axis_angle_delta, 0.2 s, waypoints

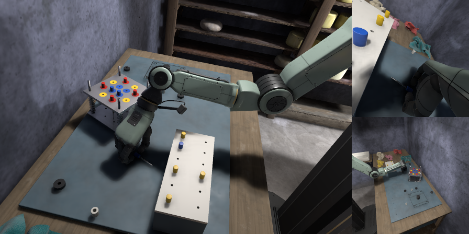R 687 200 893, -1 0 -100, 45 89 -1, 12, tips 22 35 129, 23 78 130, 8 53 89, -13 48 80. Base. Camera 547 664 1493, 5 -75 -66, -98 -17 12

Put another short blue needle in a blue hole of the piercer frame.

position: 0.0 0.0 -0.2; rotation: 0.15 -0.92 -0.37 0.1; gripper: 1.2; thumb: 0.1 0.0 0.0; index: 0.0 0.0 0.0; middle: 0.0 0.0 0.0; ring: 0.0 0.0 0.0
base: 0.0 0.0 0.0
